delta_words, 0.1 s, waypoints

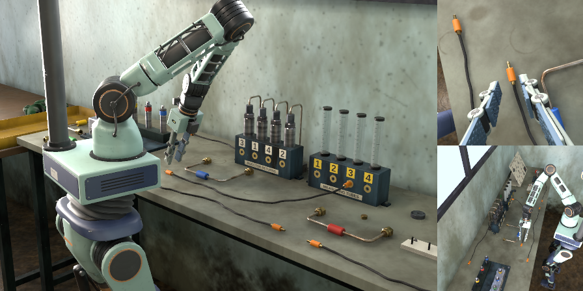R -145 626 1859, -27 92 27, 72 1 70, 32. Base. Camera 700, 0 30 95, 100 -1 0

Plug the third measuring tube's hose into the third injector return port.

R left 5 down 7 away 3 tipaway 0 B500500500
